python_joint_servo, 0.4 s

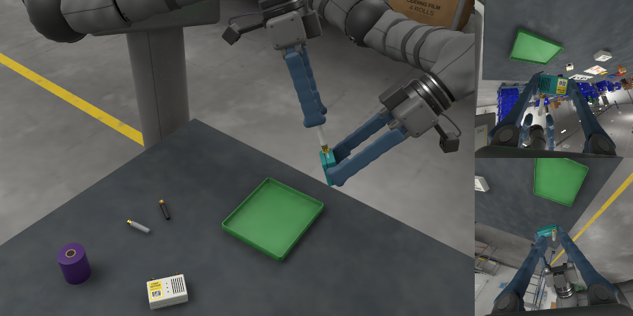R joints 89 -6 -72 73 -150 106 156, 600 193 234, 41 24 -88, -85 45 -27, 30. L joints 66 33 -37 56 -123 122 39, 656 218 164, -4 -75 -66, 89 -33 32, 59. Camera 1153 -84 653, -74 20 -65, 26 97 1
right.servo_j([1.557, -0.109, -1.257, 1.270, -2.623, 1.846, 2.726])
right.gripper.move(0.030)
left.servo_j([1.149, 0.568, -0.647, 0.979, -2.150, 2.123, 0.682])
left.gripper.move(0.059)

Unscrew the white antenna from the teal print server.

right.servo_j([1.511, -0.136, -1.269, 1.209, -2.640, 1.788, 2.721])
right.gripper.move(0.022)
left.gripper.move(0.045)
